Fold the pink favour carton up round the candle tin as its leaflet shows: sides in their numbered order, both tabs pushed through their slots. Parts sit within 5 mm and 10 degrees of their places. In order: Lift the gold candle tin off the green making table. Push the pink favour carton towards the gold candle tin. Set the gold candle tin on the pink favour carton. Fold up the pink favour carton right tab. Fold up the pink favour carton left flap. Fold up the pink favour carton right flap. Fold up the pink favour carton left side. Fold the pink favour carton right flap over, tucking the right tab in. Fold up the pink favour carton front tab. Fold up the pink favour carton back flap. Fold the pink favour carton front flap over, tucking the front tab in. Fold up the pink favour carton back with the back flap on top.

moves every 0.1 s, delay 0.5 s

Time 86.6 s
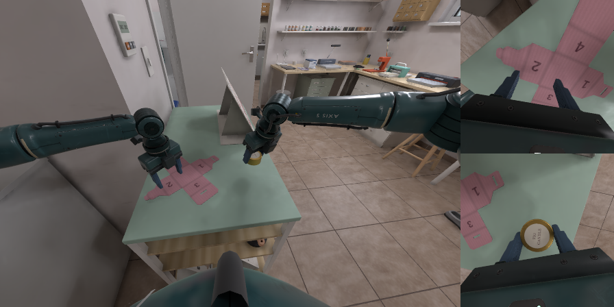C539 R524593353483595526584500554059e595529298 L450604335499600503555498584066e393541287 E500539

L484500488499465500500
L485500489498464500500
L487499491499464499500
L489500492499467499500
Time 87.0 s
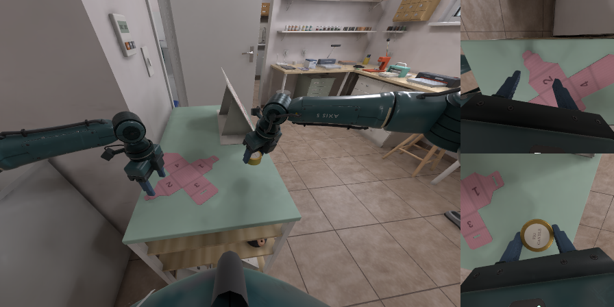C539 R524593353483595526584500554059e595529298 L442604329500600502510498600066e386542279 E500539

L494500495499480500500
L498500498
L500500500500499500500
hold
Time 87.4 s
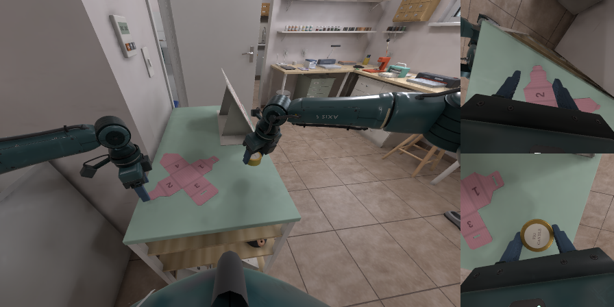C539 R524594353483595526584500554059e595529299 L434605323500600501450499587066e381543272 E500539

hold
L500510500500501500471
L500520500
L500520500
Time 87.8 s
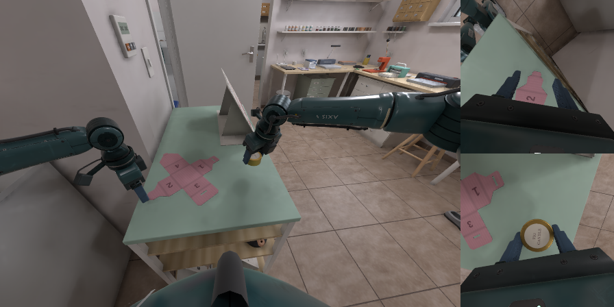C539 R524594353483595526584500554059e595529299 L432605321500600500430500572066e379543269 E500539

L500515500
L500511500
L500509500e501500502
hold
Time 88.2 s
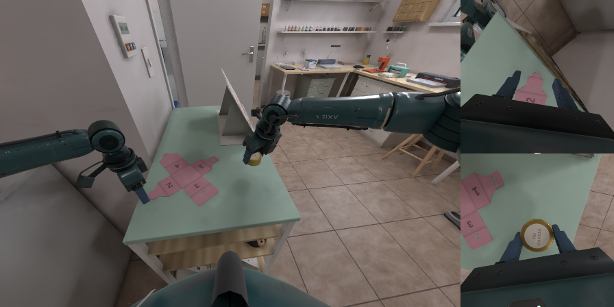C539 R524594353483595526584500554059e595529299 L432608321500600500431500572061e379544269 E500539

L500504500
hold
hold
L500503500
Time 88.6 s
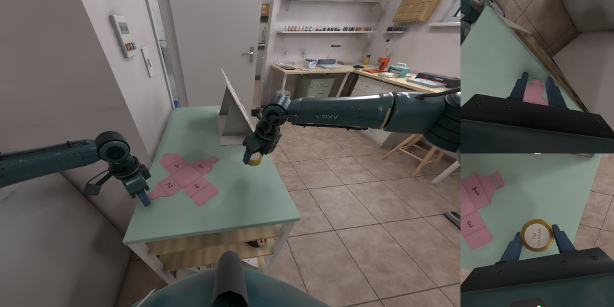C539 R524594353483595526584500554059e595529299 L432614321500600500431500572037e379546269 E500539

L500502500500500500481
hold
hold
hold
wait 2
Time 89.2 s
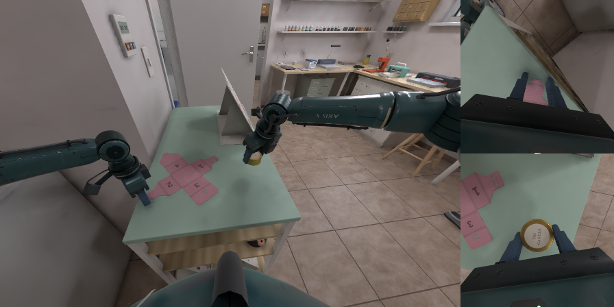C539 R524594353483595526584500554059e595529299 L432613321500600500431500572037e379545270 E500539

R491500494500497500500 L499500500500500500494
R482500488500494500500 L501499499
R480500486500494500500 L508498497
R481499487500495500500 L517498496
R482500488500495500500 L523500495
R482500488500495500500 L526500493
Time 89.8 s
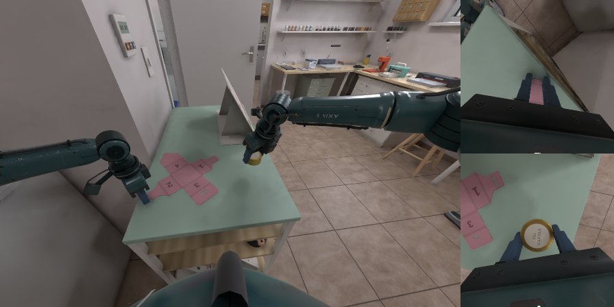C539 R524593353483595526584500554059e595529299 L432613321500600500431500572022e379545270 E500539

R484502489500496501500 L528500492
R485505489500497501500 L531500492e513497518
R486510490500497500500 L534500491
R486515491500497500500 L535499491500499500500
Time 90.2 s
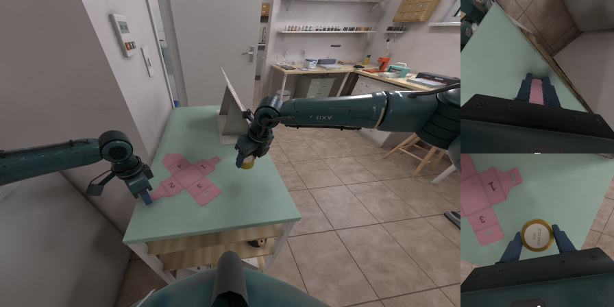C539 R516593348481595524579500561059e591529300 L436613320500600500431500572022e380545271 E500539

R487518491500497500500 L534500491
R489519492 L533500491
R493512495 L530500492
L527500493
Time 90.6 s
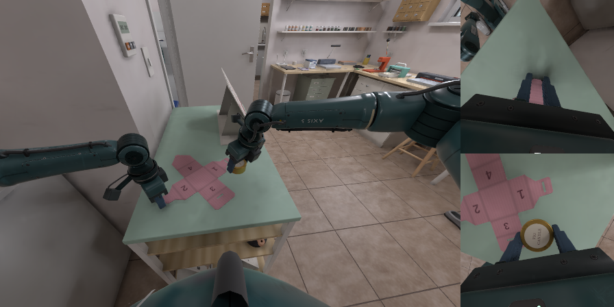C539 R509595343479595523575500566059e588529301 L448613317500600500431500572022e385545278 E500539

L524500493500499500500
L520501494
L511502497
L503503500
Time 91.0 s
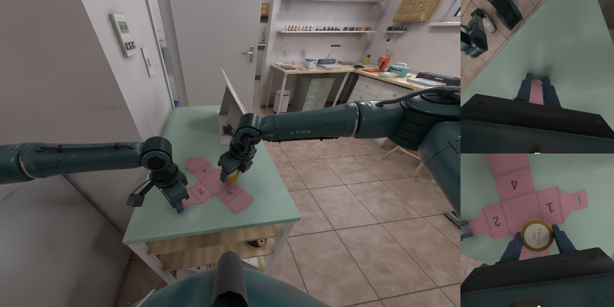C539 R503601339479595522572500569059e583532304 L462613314499600500430499571022e394546288 E500539

L500502500500500499500
L500502500
hold
hold
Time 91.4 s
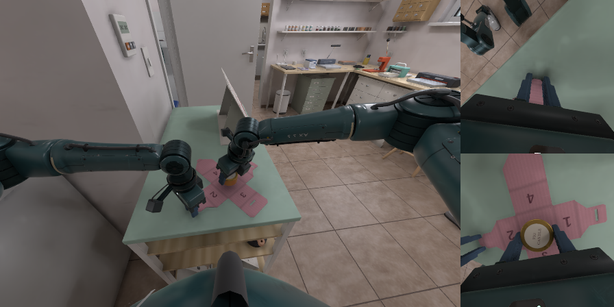C539 R502603338479595522572500569059e583533304 L473613310499600500429499571022e402547294 E500539

R502507501
R504513502
R503514502
R501511501
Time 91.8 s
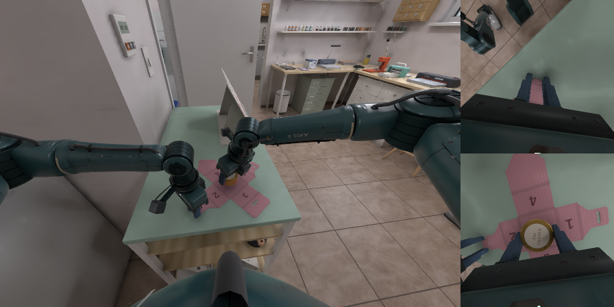C539 R502603339479595522572500569059e583533304 L475613310500600500429500571022e403547294 E500539

R500507500
R500504500500500500514
hold
hold
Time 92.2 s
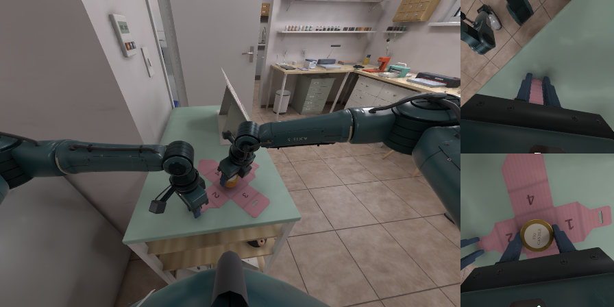C539 R503607339479595522572500569059e583534304 L475613310500600500429500571022e403547294 E500539

hold
hold
hold
R501492501
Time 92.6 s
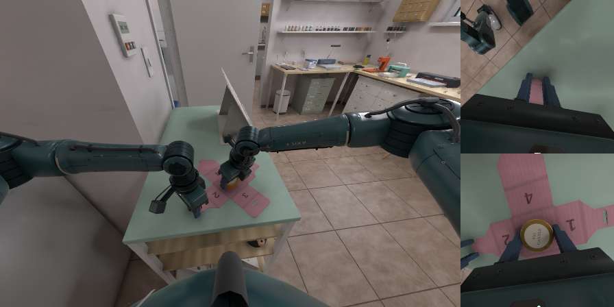C539 R503610339479595522572500569066e583536304 L475613310500600500429500571022e403547294 E500539

R502484502
R504480504498505501500
R507481506495512501500
R512489512492521501500e499492499
R518497518490529501497
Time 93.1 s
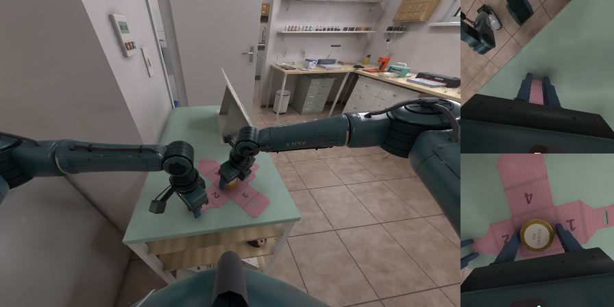C539 R503609339479595522572500569073e583536304 L475613310500600500429500571022e403547294 E500539

R521501522490532501500
R522502523491532500500
R523502523491532499500
R523502524491533499500
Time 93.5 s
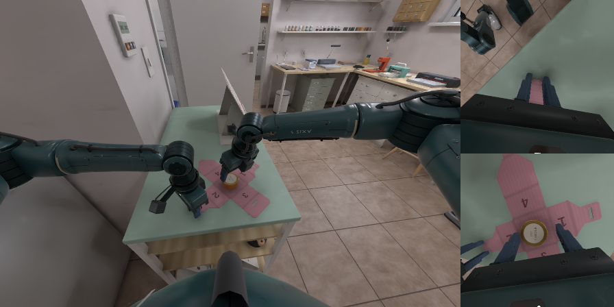C539 R506601341480596520581504559073e585533303 L475613310500600500429500571022e403547294 E500539

R522502522492533498500
R521503520493533497500
R519503517494532497500
R518503515494531497500
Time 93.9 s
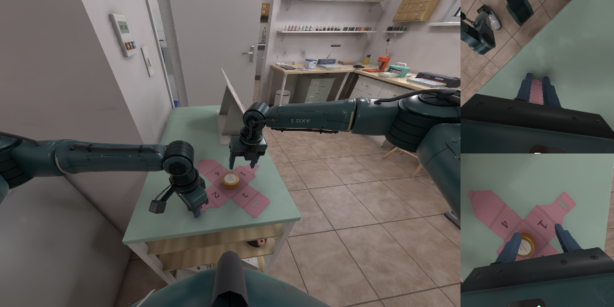C539 R514601350486598514598511519070e584533304 L475613310500600500429500571022e403547294 E500539

R516503514496527496500
R514503512497521497500
R508502507498511498500
R503501502500503499500
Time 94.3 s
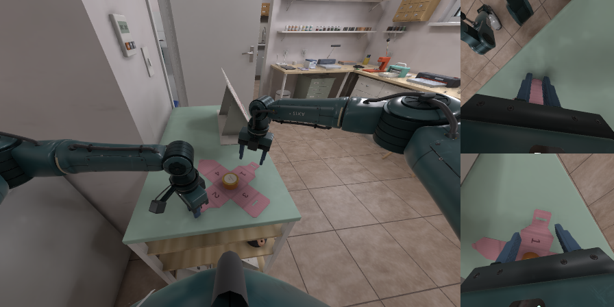C539 R525602361494600505592507461070e580534305 L475613310500600500429500571022e403547294 E500539

hold
hold
R499510501500500500485
R498519500
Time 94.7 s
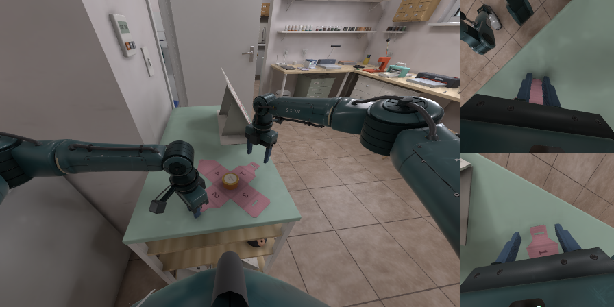C539 R532603366499600500571500430070e575536306 L475613310500600500429500571022e403547294 E500539

R499519500
R500513500
R500510500
R500509500
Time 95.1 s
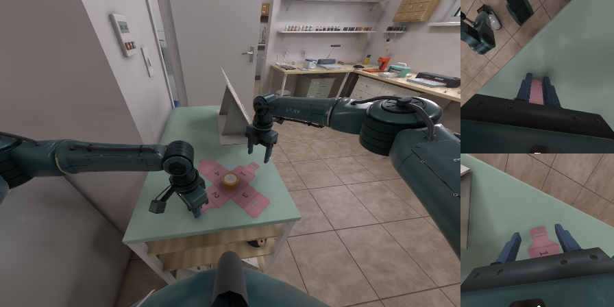C539 R532603366500600500571500429070e575536306 L475613310500600500429500571022e403547294 E500539

R500506500
hold
hold
R500504500
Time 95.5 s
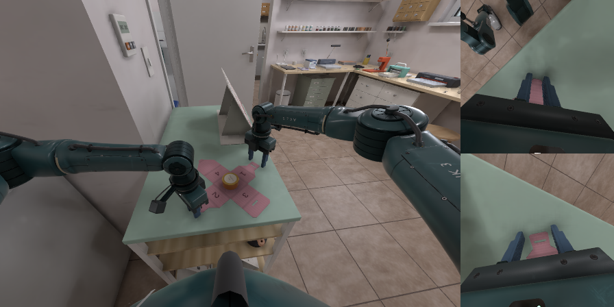C539 R531611366500600500571500429055e574540307 L475613310500600500429500571022e403547294 E500539

R501503501500500500482
hold
hold
hold
hold
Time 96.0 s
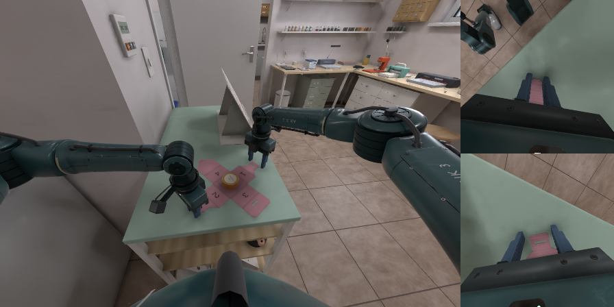C539 R531611367500600501571501429054e574541307 L475613310500600501429500571022e403547295 E500539

hold
R499502500500500500496 L499501500494500506500
Re500500500 L499499500489500511500e524493515
L500498501487500513500
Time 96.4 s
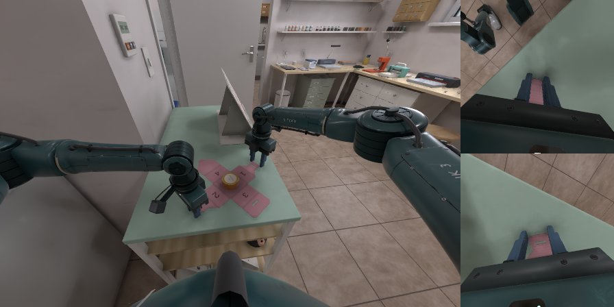C539 R532611367499600501571501429039e574541307 L475613310500600500429500571022e403547294 E500539

L500498501487500513500
L500498501488500513500
L501498501488501512500
L501499501488501512500
L501499501488500512500e530498509
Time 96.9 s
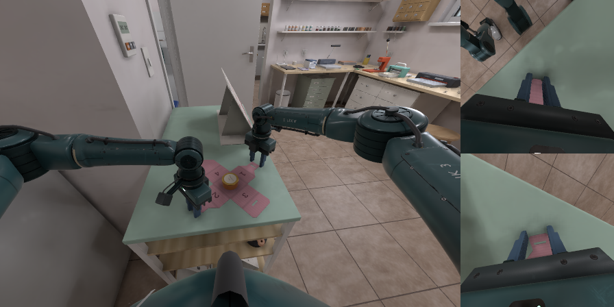C539 R531611367500600501571501429039e574541307 L475613310492599492429500570022e408546297 E500539

L501499501488500513500e532492508
L501498501488501513500e534494507
L501499501488501513500e534497505
L501499501489500512510e532499504
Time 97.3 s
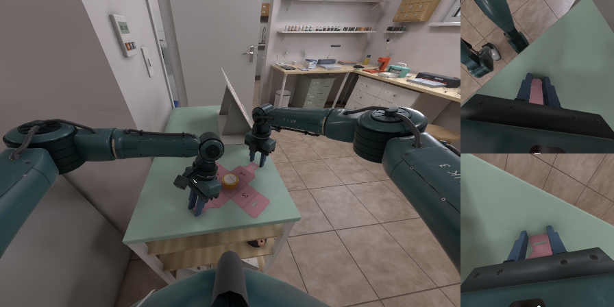C539 R531612367500600501571501429039e574541307 L475612310472592472429500571022e421546303 E500539

L501499501494500507509
hold
hold
L499500500502500499500
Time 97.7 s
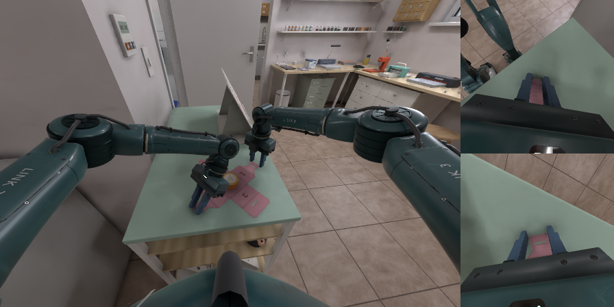C539 R531611367500600501571501429039e574541307 L475611310454575453429501571022e435544307 E500539

L498498499506500495500e489483499
L496496497510500490500e478472497
L495496496512500487500e470475495
L496498496513500487469
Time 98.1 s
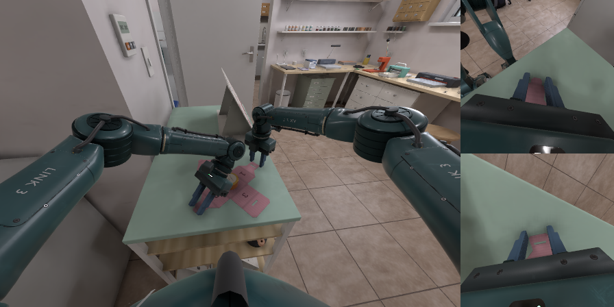C539 R531611367500600501571501429039e574541307 L476611311448567447429500571031e444545308 E500539

L496500496513500487500
L496502496512500487500
L496503496512500487500
L496503496512500487500
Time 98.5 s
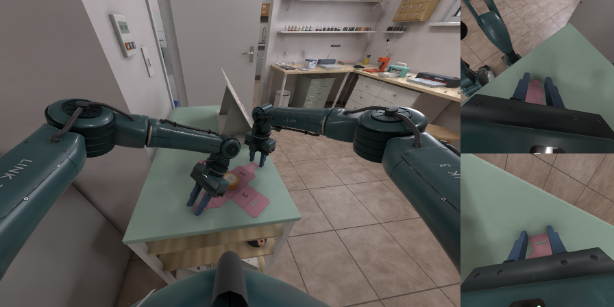C539 R531611367499600501571501429039e574541307 L474610310455577455429500571031e438538307 E500539

L497504498512500487500
L498505499513500487500
L500506500513500488500
L501506501511500488500e479502487
